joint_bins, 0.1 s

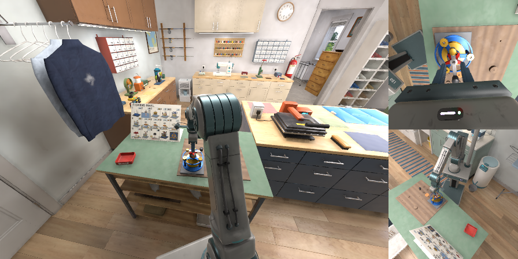R joints 1 23 -7 100 3 57 -80, 566 -50 1013, 0 0 -100, 94 -33 0, 35. Torso joints 510. Base. Camera 22 123 1541, 78 -26 -57, -31 -95 0

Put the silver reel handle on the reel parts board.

128 129 128 129 128 125 128 80 128 128 128 128
